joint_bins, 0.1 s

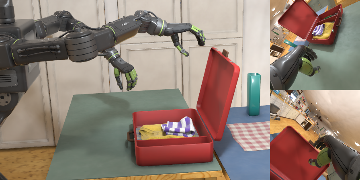R joints 97 27 -87 79 38 -52 57, 716 -94 378, 54 1 -84, 83 19 53, 50, tips 15 15 125, 21 79 126, 4 79 126, -12 80 121, -28 82 109. L joints 104 71 -123 115 78 -30 7, 457 256 145, 8 -1 -100, -75 66 -6, 30, tips 15 -24 124, 21 -69 125, 4 -70 125, -12 -70 122, -28 -72 109. Torso joints 420. Base. Camera 456 -1635 672, 2 96 -28, 100 -4 -5

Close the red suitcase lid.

127 121 129 115 127 131 129 131 128 128 128 128 128 128 128 128 128 128 128 128 128 128 128 128 128 128 128 128 128 128 81 128 128 128 128 128 128 128 128 128 128 128 128 128 128 128 128 128 128 128
